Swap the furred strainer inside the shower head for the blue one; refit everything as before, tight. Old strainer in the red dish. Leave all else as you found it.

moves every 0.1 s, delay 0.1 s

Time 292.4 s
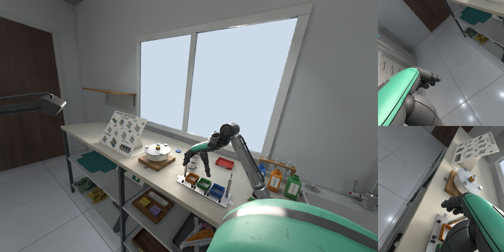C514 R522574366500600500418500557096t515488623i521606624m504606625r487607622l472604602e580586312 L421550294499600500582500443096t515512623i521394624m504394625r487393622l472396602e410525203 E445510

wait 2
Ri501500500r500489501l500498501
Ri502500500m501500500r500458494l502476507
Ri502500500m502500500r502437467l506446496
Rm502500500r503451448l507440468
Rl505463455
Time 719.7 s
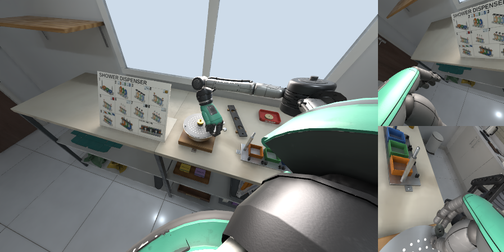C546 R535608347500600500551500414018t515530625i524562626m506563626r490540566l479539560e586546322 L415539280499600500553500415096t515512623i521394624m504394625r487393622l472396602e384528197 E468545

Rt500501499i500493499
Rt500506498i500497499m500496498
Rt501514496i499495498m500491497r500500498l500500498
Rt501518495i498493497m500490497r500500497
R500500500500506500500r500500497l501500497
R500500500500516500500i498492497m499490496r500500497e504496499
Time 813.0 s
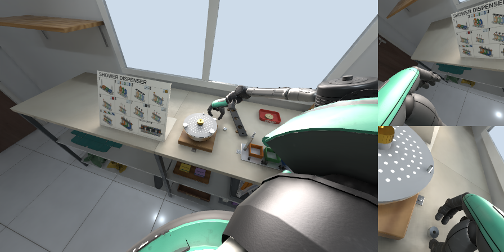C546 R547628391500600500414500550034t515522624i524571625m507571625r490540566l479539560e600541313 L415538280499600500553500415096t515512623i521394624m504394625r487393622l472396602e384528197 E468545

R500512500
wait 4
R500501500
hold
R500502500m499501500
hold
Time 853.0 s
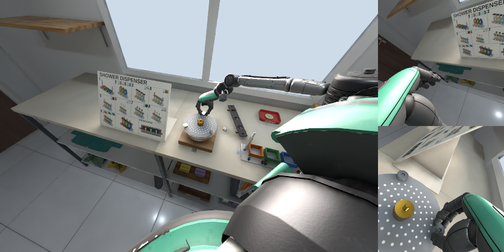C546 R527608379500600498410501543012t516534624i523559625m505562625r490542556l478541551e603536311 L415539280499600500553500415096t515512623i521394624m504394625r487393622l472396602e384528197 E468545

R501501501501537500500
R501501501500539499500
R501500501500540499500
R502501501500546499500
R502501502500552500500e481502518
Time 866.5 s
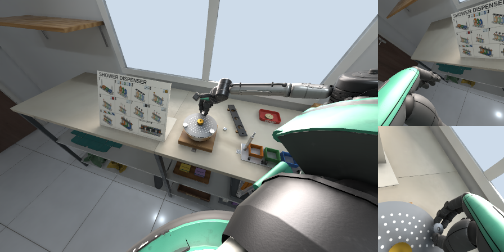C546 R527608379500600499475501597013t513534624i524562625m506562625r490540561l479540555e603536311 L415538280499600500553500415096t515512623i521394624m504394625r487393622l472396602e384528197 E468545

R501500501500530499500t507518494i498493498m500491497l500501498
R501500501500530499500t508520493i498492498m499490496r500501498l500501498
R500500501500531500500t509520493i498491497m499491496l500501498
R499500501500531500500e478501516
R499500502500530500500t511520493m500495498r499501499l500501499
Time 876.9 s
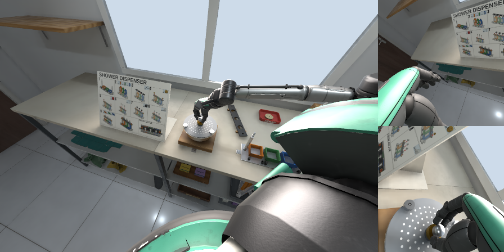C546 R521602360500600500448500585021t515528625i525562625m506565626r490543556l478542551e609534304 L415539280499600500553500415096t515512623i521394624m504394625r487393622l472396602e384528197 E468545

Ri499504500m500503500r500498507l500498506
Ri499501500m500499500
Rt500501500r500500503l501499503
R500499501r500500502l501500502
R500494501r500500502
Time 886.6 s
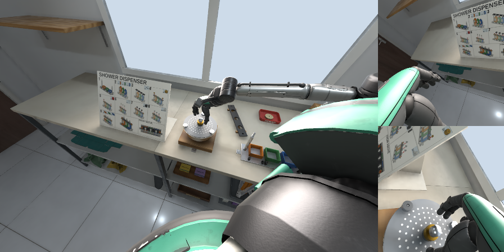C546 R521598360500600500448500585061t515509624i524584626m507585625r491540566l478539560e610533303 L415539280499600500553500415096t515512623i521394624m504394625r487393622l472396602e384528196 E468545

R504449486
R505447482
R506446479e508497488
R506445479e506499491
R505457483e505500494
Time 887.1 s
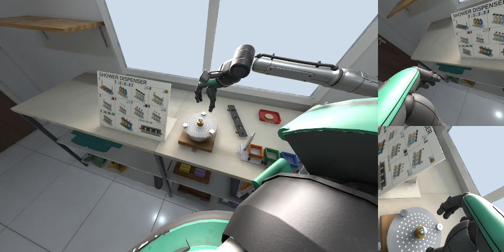C546 R523573353500600500448500585061t515509624i524584626m507585625r491540566l478539560e614530297 L415538280499600500553500415096t515512623i521394624m504394625r487393622l472396602e384528197 E468545

R503477491e501499498
Re501501501
hold
hold
hold
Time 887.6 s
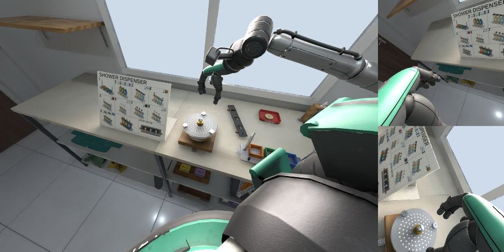C546 R525562349500600500448500585061t515509624i524584626m507585625r491540566l478539560e615530295 L415539280499600500553500415096t515512623i521394624m504394625r487393622l472396602e384528197 E468545

hold
hold
hold
hold
hold
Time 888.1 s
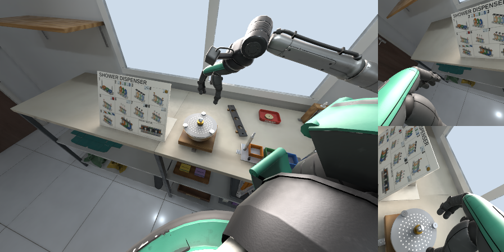C546 R525562349500600500448500585061t515509624i524584626m507585625r491540566l478539560e615530295 L415539280499600500553500415096t515512623i521394624m504394625r487393622l472396602e384528197 E468545

hold
hold
hold
hold
hold
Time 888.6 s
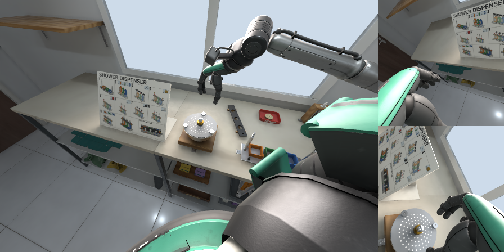C546 R525562349500600500448500585061t515509624i524584626m507585625r491540566l478539560e615530295 L415539280499600500553500415096t515512623i521394624m504394625r487393622l472396602e384528196 E468545

done
